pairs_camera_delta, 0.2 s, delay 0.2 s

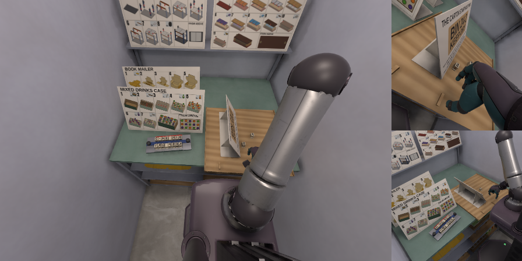R 297 158 773, 0 54 84, 3 -84 54, 35, tips 15 12 125, 15 81 126, 6 43 74, -10 40 65, -22 39 59. Base. Head 3 57. Camera 842, 0 -54 -84

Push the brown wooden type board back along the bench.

position x=+4 y=+33 z=+24 rotation rx=-0.2 ry=+0.6 rz=+0.7 grip=+1 thumb thumb_x=+0 thumb_y=+0 thumb_z=+0 index index_x=+0 index_y=+0 index_z=+0 middle middle_x=+0 middle_y=+0 middle_z=+0 ring ring_x=+0 ring_y=+0 ring_z=-1 little little_x=+0 little_y=+0 little_z=+0 | base forward=+0 left=+0 turn_left=+0.0
